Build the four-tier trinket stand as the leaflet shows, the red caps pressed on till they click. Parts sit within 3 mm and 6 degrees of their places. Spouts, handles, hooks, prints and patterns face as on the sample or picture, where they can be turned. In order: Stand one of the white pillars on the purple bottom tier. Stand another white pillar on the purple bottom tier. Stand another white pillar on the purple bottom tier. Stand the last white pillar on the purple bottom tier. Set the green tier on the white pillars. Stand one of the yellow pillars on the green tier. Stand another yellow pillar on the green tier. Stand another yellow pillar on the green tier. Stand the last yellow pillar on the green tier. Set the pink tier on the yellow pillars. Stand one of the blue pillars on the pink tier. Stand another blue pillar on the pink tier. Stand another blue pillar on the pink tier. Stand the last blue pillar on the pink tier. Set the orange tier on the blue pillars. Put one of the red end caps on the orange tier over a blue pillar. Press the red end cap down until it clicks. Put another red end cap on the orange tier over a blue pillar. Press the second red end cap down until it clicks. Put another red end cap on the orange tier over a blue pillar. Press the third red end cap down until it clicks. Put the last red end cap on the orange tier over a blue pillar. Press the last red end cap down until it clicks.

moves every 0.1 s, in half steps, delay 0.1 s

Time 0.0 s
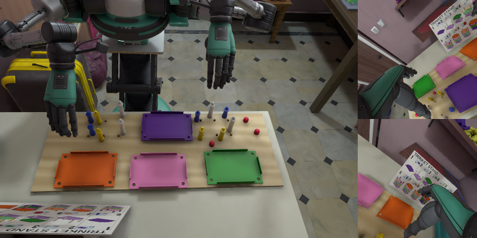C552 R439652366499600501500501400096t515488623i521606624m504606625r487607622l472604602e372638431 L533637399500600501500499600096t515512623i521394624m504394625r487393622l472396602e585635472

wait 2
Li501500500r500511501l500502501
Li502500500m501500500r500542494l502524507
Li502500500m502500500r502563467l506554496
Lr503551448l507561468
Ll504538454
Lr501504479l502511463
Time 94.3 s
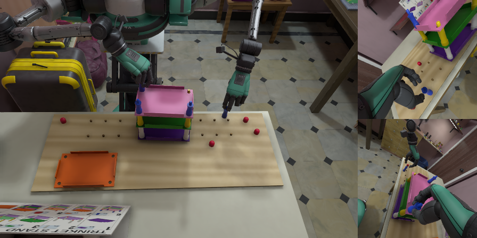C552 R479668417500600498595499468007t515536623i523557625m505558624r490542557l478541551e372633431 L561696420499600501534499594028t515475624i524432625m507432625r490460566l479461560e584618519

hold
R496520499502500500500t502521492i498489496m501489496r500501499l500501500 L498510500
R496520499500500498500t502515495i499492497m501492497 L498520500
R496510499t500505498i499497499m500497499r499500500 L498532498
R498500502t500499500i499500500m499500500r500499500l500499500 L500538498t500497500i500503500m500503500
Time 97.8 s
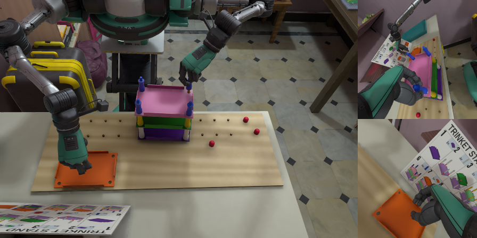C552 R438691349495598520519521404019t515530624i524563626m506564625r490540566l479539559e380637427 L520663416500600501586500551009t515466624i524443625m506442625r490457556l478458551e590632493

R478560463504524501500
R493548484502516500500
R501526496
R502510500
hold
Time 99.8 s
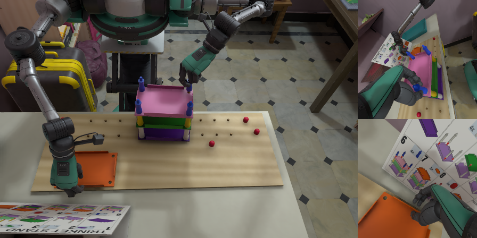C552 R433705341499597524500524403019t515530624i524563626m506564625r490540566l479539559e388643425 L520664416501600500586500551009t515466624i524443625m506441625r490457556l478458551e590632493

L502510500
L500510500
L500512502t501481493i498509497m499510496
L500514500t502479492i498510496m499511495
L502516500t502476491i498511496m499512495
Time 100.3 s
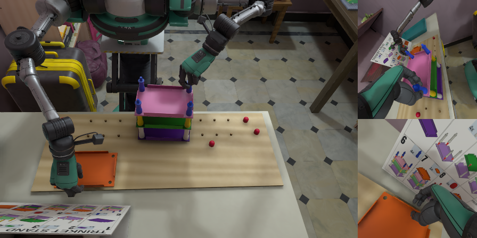C552 R433705341499597524500524403019t515530624i524563626m506564625r490540566l479539559e388643425 L520666416501600499586500551008t515466624i524443625m506442625r490457556l478458551e590632494

L502518500t502475490i498512496m500513494
L502520500
L502520500
L502522502
L502526502
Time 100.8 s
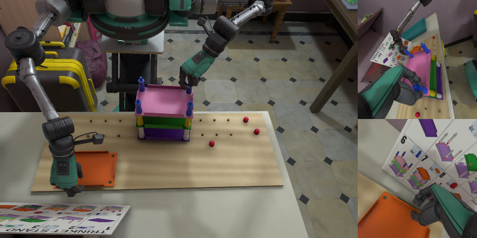C552 R433705341499597524500524403019t515530624i524563626m506564625r490540566l479539559e388643425 L521668416500600499586500551008t515465624i524444625m507442625r490457556l478458551e590631494

L502530500
L502534500
L502524500
L502526500
hold
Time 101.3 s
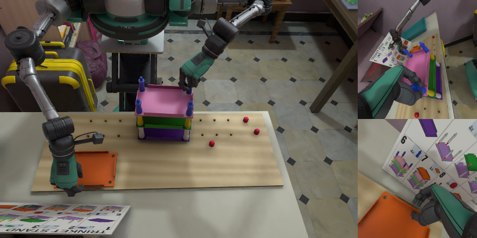C552 R433705341499597524500524403019t515530624i524563626m506564625r490540566l479539559e388643425 L520670416500600498586501551007t515465624i524446624m507441625r490457556l478458551e590631495

hold
hold
R505506497
R507510497 L502522498503502496500t502481493i498506497m498510496
R507516497 L502510498t501493498i499502499m499504499
R505522497502500500500 L502496498t500501500i500499500m501500500
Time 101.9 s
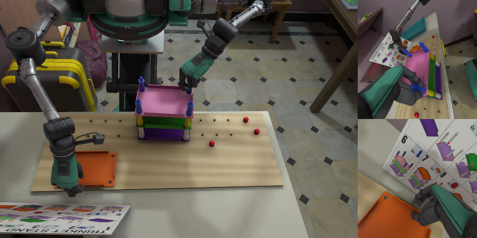C552 R433706341499597524500524403019t515530624i524563626m506564625r490540566l479539559e389643425 L520670416501600498586500550007t515466624i524446624m507441625r490457556l478458551e590631495

R503526496 L502494498t500501500i500499500m501499500
R500524500 Lt500502500i500498500m501498500
R500514502 Lt500502500i500498500m500498500
Lt500505500i500493500m500495500r500501501l500501501
Lt500507500i501488500m499492500r500501502l500500503
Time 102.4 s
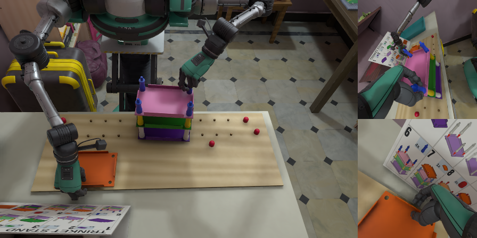C552 R434711341499597525500525403019t515530624i524563626m506564625r490540566l479539559e391646425 L521669416502600499587499550013t515469624i524443625m508438625r490457556l478458551e590632494

Rt500504500i500496500m500497500 Lt500505500i500490501m499494500r500502506l500501504
Rt500506500i500494500m500495500 Lm499497500r500501504l501502506
Ri500494500m500495500 Lr500501507
Rt500505500i500494500m500495500 Lr500501505l501500502
Rt500505500i500494500m500495500 Ll500500502
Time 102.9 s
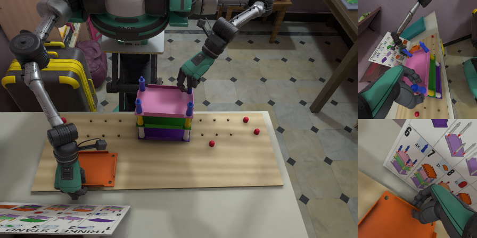C552 R434711340499597525500525403010t515534625i524558626m506560626r490540566l479539559e391646425 L521669416502600499587499550028t515475624i524431626m506431625r490459562l478460557e590632494

Rt500505500i500493500m500494500
Rt500505500m500494500 Lr500500501
Rt500504499i499496499m500498499
Rt501515494i497493496m500495496r500500498l500500498 Ll501501501
Rt503524489i496489495m499492494r500500497l501500497
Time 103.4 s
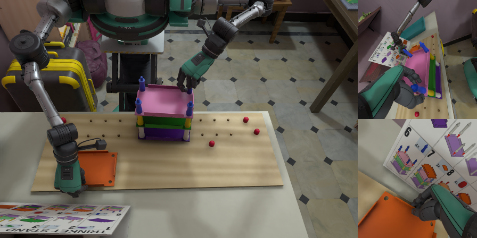C552 R434711340499597525500525403001t515537625i525552626m506554626r490540566l479539559e391646425 L521669416502600499587499550029t515475624i524431626m506431625r490460566l478460559e590632494

R500496500t503526488i496487494m499490494
R500480500i497486494r500500497l501501497
R500458500r500500497
R500434500l500500498
R500414502502502500500m499489495r500500497l500500498 L500496502
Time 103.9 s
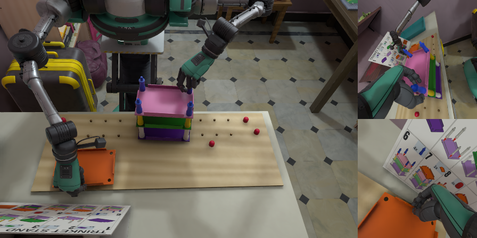C552 R434707340499597525500525403000t515540624i525552626m506554624r490540562l479540555e390644425 L521669416502600500587499550029t515475624i524431626m506431625r490460566l479461560e590632494

R500404502 L500478502
R500400500r500501497l500501498 L500456500500498500500
R500398500 L502442498500492500500
R502400502502502500500 L505440493502484500500
R509402508t504525489r499501498l500501499 L519460475502480500500
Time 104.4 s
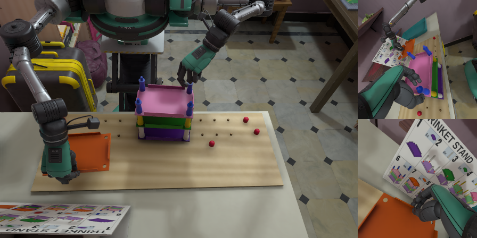C552 R434682340499597525499525403000t515540624i525552626m506554625r490541558l479540553e389633425 L521661416502600499585499552029t515475624i524431626m506431625r490460566l479461560e590632493

R520406514 L535488454500480502500
R538416525 L550516436500476502500
R554428538502502500500 L559536425502472500500
R565444547r500501499l500500499 L563546422500470500500
R574456550 L561550422500470502500
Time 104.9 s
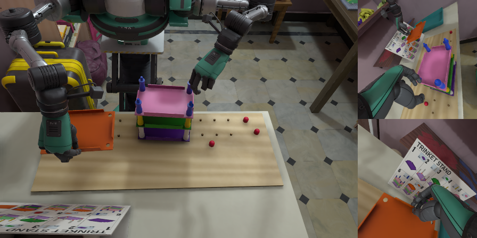C552 R441659346500597526497526403000t515540624i525552625m506554625r490542557l478541552e393622425 L531660403501600501572499569029t515475624i524431626m506431625r490460566l479461560e589634487

R577466555502502500500 L556558429500470502500
R579472557 L546564439498472500500
R579476557 L529560463498478498500
R579476557 L513548482498486500500
R579476557502502498500 L503530496498492500500
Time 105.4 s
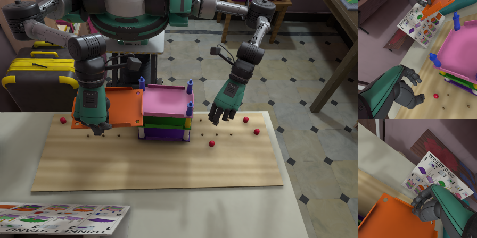C552 R462650360500597526496526404000t515540624i525552626m506554625r490543556l478541551e399617425 L544675386499600502553499585029t515475624i524431626m506431625r490460566l479461560e588639482

R579476557
R579476557
R579478555
R579484555502502500500e558472515
R577494555e553462522
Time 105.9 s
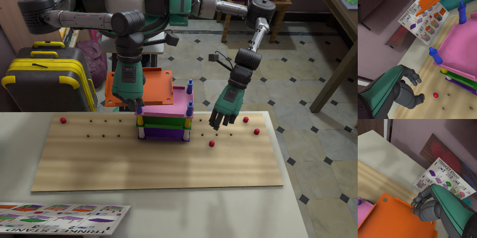C552 R483644376500596527495527404000t515540624i525552625m506554625r490543556l478541551e412612427 L544679385499600501550499587029t515475624i524431626m506431625r490460566l479461560e588639483

R565518547e539474517 L500498500
R548538535e525498507
R527544519502500498500e513510498
R509538508e499516494
R500522500e495512495
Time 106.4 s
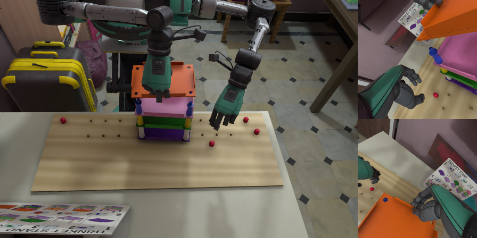C552 R499649386500596528494528404000t515540624i525552626m506554625r490543556l478541551e421608430 L544679385499600501550499587029t515475624i524431626m506431625r490460566l479461560e588639483

Re498504498
hold
R500498502
hold
hold
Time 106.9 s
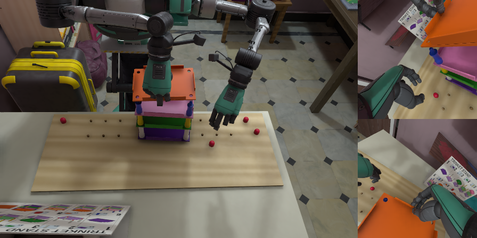C552 R499652387501596528494528404000t515540624i525552625m506554625r490543556l478541551e421609429 L544679385499600501550499587029t515475624i524431626m506431625r490460566l479461560e588639483

R500502500496504501500t505525489i495486494m500490495
R499506504491506502500
R501508506487508504500
R501508504485508503500
R499510504487508504500
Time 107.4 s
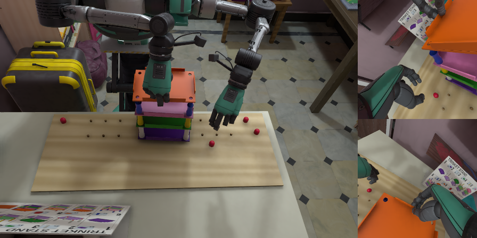C552 R499654387500597522490522403000t515540624i524552626m507553625r490543556l478541551e421609429 L544679385499600501550499587029t515475624i524431626m506431625r490460566l479461560e588639483

R500510502
R500510502 L500500500
R500510500
R500510500
R500512500
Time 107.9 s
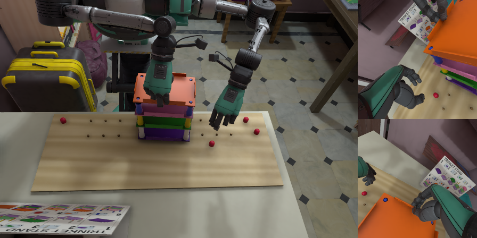C552 R499657387499599517486516402000t515540624i524552626m507553625r490543556l478541551e421608429 L544679385499600501550499587029t515475624i524431626m506431625r490460566l479461560e588639483

R500512502
R500510502
R500508500e501510496
Re499512496
hold
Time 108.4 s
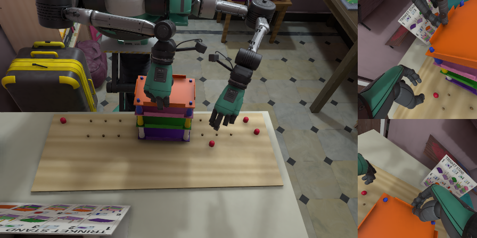C552 R499659387499599517486516402000t515540624i524552626m507553625r490543556l478541551e421610429 L544679385499600501550499587029t515475624i524431626m506431625r490460566l479461560e588639483

R500500500
hold
hold
hold
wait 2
R500500502
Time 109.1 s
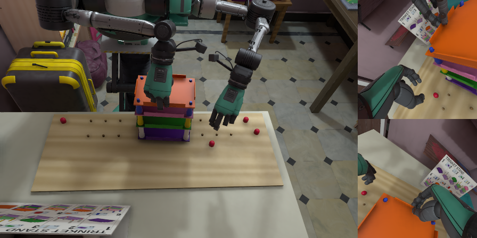C552 R499659387499599517486517402000t515540624i524552626m507553625r490543556l478541551e421611428 L544679385499600501550499587029t515475624i524431626m506431625r490460566l479461560e588639483

R500500502496500501500
R498502502
Rt505525488i497487494
hold
hold
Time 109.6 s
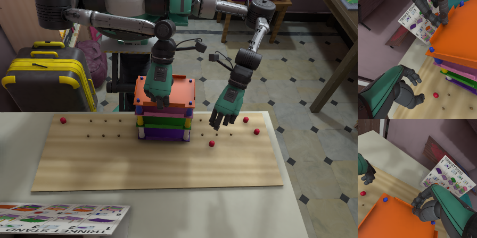C552 R499659387499599515486514402000t516540624i525551626m507553625r490543556l478541551e420610428 L544679385499600501550499587029t515475624i524431626m506431625r490460566l479461560e588639483

R500500500498500500500t502513495i497494497m499495497 L500520500
Rt499500500i499500500m500499500 L500544500
R500498500t499499500i499501500m500501500 L500568500
Rt500499500i500502500m500502500 L500584500
Rt500499500i500502500m500502500 L500590500
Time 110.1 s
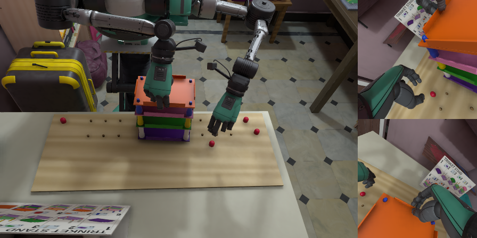C552 R499659387499599514486514402001t515538624i525553626m508555625r490543556l478541551e420610429 L544690385499600501550499587029t515475624i524431626m506431625r490460566l479461560e588640483

Rt500498500i500503500m500503500 L500586500
Rt500491500i500510500m500508500r500500503l500499503 L500568500
Rt500492500i499509500m499507500r500499504 L500546500
Rt500495500r500498507l501498506 L500524500
R500496502m499502500l501499503
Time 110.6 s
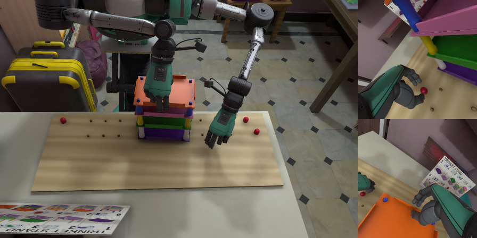C552 R499659387499599514486514402018t515530624i524562626m507563625r490542559l478540553e420610429 L544708385499600501550499587029t515475624i524431626m506431625r490460566l479461560e588644482

R500476502500496500500r500500504
R496454501500494500500t500499500i500502500m500502500r500500502l500500502
R483438505498492500500t500496500i500505500m500505500r500500502
R468438508498490500500r500500502
R443460514498488500500r500500502l501500502
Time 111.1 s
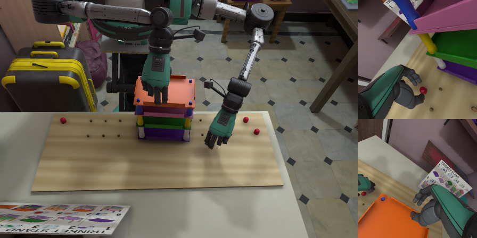C552 R497649388498599513491513401024t515528624i524567626m506567625r490541565l478539558e418607429 L544708385499600501550500587029t515475624i524431626m506431625r490460566l479461560e588644482

R421492518498486500500
R409520520498484500500t500499500e394500501
R405538521498484500500
R405548521498484502500
R407552521498484502500
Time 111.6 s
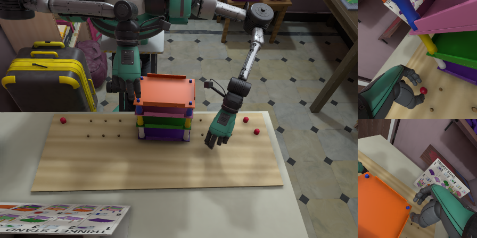C552 R474652392497599510505510401028t515525624i524568626m506568625r490541566l479539559e394605430 L544708385499600501549500587029t515475624i524431626m506431625r490460566l479461560e588644482

R409552522498484500500
R407552521498484500500
R407552521498484500500
R407550521498484500500
R407552521498484500500
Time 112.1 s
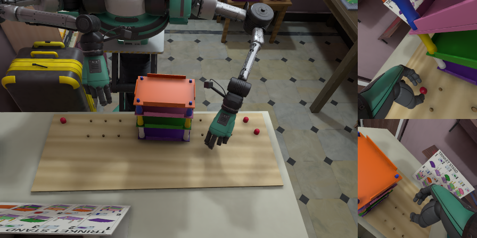C552 R449666398497600506520507402028t515525624i524569626m506568625r490541566l479539559e365615438 L544708385499600501549500587029t515475624i524431626m506431625r490460566l479461560e588644482

R407552521498484500500
R407552521498486500500
R407552521498486500500
R407552521496484497500
R407552521496484497500
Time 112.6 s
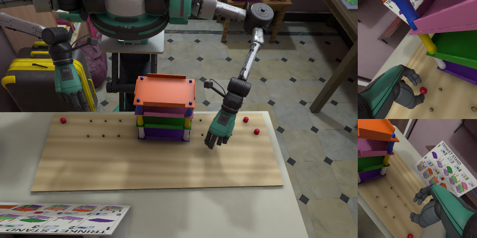C552 R424680404497600503534504406028t515525624i524569626m506568625r490541566l479539559e342627460 L544708385499600501549500587029t515475624i524431626m506431625r490460566l479461560e588644482

R411556520498484500500
R415564519498484500500
R430574515498484500500
R447580511498486500500
R470570507498490500500
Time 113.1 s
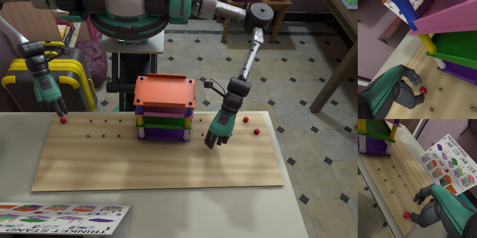C552 R403698408498600501548501412028t515525624i524569626m506568625r490541566l479539559e333636488 L544708385499600501549500587029t515475624i524431626m506431625r490460566l479461560e588644482

R487552504498494498500
R498526502
R500508500500498500500
hold
hold
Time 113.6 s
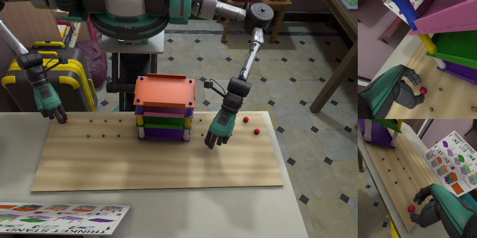C552 R400707409499600500552500414028t515525624i524569626m506568625r490541566l479539559e333637490 L544708385499600501549500587029t515475624i524431626m506431625r490460566l479461560e588644482

L500510502
L502520502t500497500i500503500m500503500
L502524502t500495500i500506500m500505500
L500522500
Lt500495500i500506500m500505500
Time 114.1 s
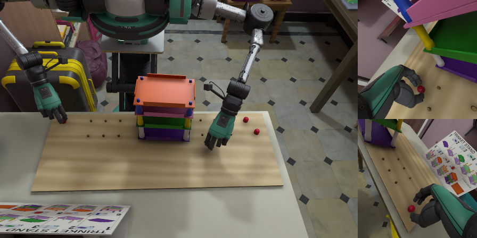C552 R400707409499600500552500414028t515525624i524569626m506568625r490541566l479539559e333637490 L544712386499600501550499587022t515472624i524435626m506435625r490460566l479461560e588645482

L500504500t500496500i500506500m500505500
Lt500496500i500506500m500505500
Lt500499500i499502500m500501500
Lt501494498i499502499m500502499r500500499l500500499
L500496500t501488497i499504498m500504498r500500497l501500497
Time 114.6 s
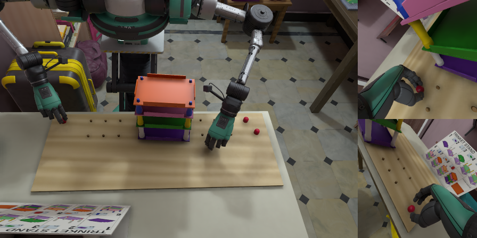C552 R400707409499600500552500414028t515525624i524569626m506568625r490541566l479539559e333637490 L544713385499600501549500587015t515470625i524441626m506439626r490460566l479461560e587645481

L500480500500502500500t502486495i499506497m500506497
L496460497500504500500t501487496r500500497l501499497
L488436490500508500500t501487496i498508498m499507497r500500497l501500497
L473420479500512500500l501500498
L456418465500514500500r500500497l500500498
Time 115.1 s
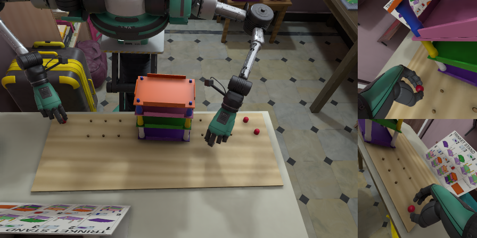C552 R400707409499600500552500414028t515525624i524569626m506568625r490541566l479539559e333637490 L543703384499600501553500585013t515467624i524441626m506439625r490460562l479461555e587644481

L441424455500514500500
L430432448500514500500r500499497l500500498
L424438449500516500500e462514418
L419440454500516502500r500499498l500499498
R500498500 L416440462500514502500
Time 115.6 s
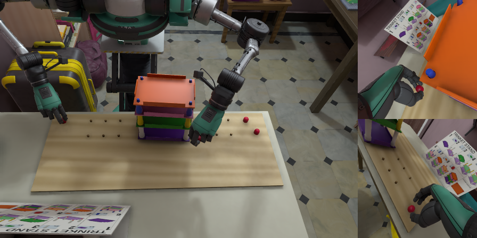C552 R400707409499600500552500414028t515525624i524569626m506568625r490541566l479539559e333637490 L525684371499600501565500576012t515468624i523441626m506440625r490459558l479461553e581649464

L413438478500514500500
L412436494498516500500t500487497r500499499l500499499
L414434513498516500500
L417436531500514500500
L422438547500514500500t501487496r499499499l500499500e482478476
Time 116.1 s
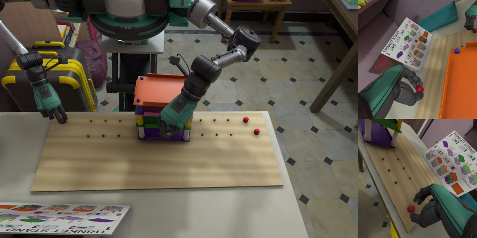C552 R400707409499600500552500414028t515525624i524569626m506568625r490541566l479539559e333638490 L502667369500600501575500566012t514468625i523441626m506440625r490458557l478459551e569648447

L426440558500516502500
L431444566500516502500
L436450572500516500500
L445468567500514500500
L455488559502510500500
